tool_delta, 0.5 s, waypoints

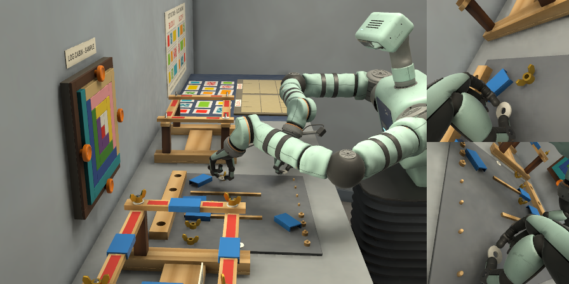R 212 586 1374, 0 100 0, -70 0 -71, 11, tips 15 23 90, 14 55 92, 5 38 54. L 21 586 1326, 0 100 0, 83 0 -56, 10, tips 15 -23 91, 15 -53 91, 5 -37 54. Base. Camera 625, 0 33 94, 100 0 0

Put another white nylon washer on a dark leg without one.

R485497428500500507489t499502499i501494497m500500500 L509483478500500497490t500497498i501504498m500500500 B500500500
